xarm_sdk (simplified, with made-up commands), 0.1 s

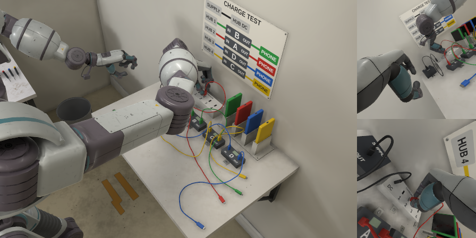R 845 130 884, -2 -47 -88, 99 8 -7, 1, tips 26 42 154, 25 72 155, 9 54 82. L 614 401 930, 55 -15 -82, -79 22 -57, 13, tips 24 -34 133, 26 -82 135, 9 -54 93. Base. Camera 73 -696 1882, 41 55 -73, 80 -60 0
right.set_servo_cartesian([844.6, 130.1, 884.3, -175.6, 28.0, 96.6])
right.set_gripper_position(7)
right.move_thumb(25.8, 41.6, 153.6)
right.move_index(24.8, 72.1, 155.3)
right.move_middle(8.6, 53.8, 82.3)
left.set_servo_cartesian([614.0, 400.9, 929.7, -145.3, 0.3, -105.6])
left.set_gripper_position(95)
left.move_thumb(24.5, -34.3, 133.1)
left.move_index(26.0, -82.1, 134.9)
left.move_middle(8.8, -54.0, 92.9)
base.move(0.0, 0.0, 0.0)

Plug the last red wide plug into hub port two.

right.set_servo_cartesian([842.5, 130.5, 883.3, -175.7, 28.0, 96.6])
right.set_gripper_position(0)
right.move_thumb(28.9, 61.4, 147.2)
right.move_index(28.1, 51.3, 147.6)
right.move_middle(8.6, 53.8, 82.5)
left.set_servo_cartesian([613.9, 401.0, 929.8, -145.3, 0.3, -105.6])
left.set_gripper_position(96)
left.move_thumb(24.4, -34.4, 133.1)
left.move_index(25.9, -82.1, 134.8)
left.move_middle(8.8, -54.2, 92.4)
base.move(0.0, 0.2, 0.0)
